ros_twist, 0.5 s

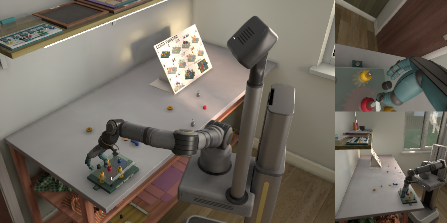R 521 189 59, -6 -7 -100, 92 39 -9, 42, tips 13 12 105, 20 66 105, 6 66 105. Base. Camera -91 1171 1110, 25 -79 -57, -95 -30 0

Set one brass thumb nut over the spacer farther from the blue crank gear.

twist: {linear: {x: 0.066, y: -0.097, z: 0.040}, angular: {x: 0.02, y: -0.03, z: -0.18}}
gripper: {position: 0.042}
thumb: {thumb_x: 0.000, thumb_y: 0.000, thumb_z: 0.000}
index: {index_x: 0.000, index_y: 0.000, index_z: 0.000}
middle: {middle_x: 0.000, middle_y: 0.000, middle_z: 0.000}
cmd_vel: {linear: {x: 0.000, y: 0.000}, angular: {z: 0.000}}
